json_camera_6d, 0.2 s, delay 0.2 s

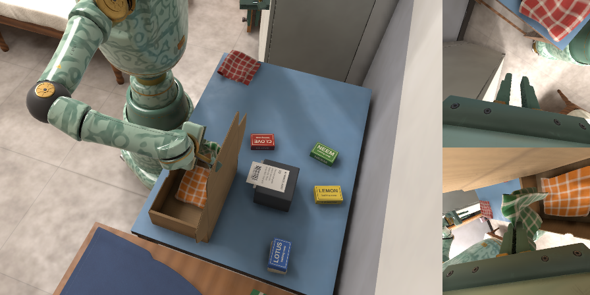R -56 -12 1035, 23 -8 97, -27 95 14, 4. L 123 -492 1508, -1 57 82, -100 -1 -1, 18. Base. Camera 1063, 0 -56 -83
{"right": {"position": [-0.056, -0.012, 1.035], "rotation": [0.936, 0.292, -0.195, -0.268, 0.953, 0.140], "gripper": 0.004}, "left": {"position": [0.123, -0.492, 1.508], "rotation": [-0.006, 0.824, -0.566, -1.000, -0.011, -0.006], "gripper": 0.018}, "base": [0.000, 0.000, 0.000]}

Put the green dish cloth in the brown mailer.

{"right": {"position": [-0.055, 0.004, 1.066], "rotation": [0.934, 0.294, -0.202, -0.239, 0.936, 0.260], "gripper": 0.004}, "left": {"position": [0.124, -0.492, 1.508], "rotation": [-0.006, 0.824, -0.566, -1.000, -0.011, -0.006], "gripper": 0.018}, "base": [0.000, 0.000, 0.000]}
